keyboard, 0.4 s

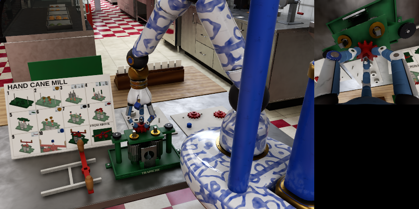R -66 536 926, 1 100 -1, -86 2 52, 28, tips 0 -23 146, 19 11 145, -19 10 145. Base. Camera 689, -1 44 90, 100 1 0

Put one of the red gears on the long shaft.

> r11 z5 middle -1 1 0
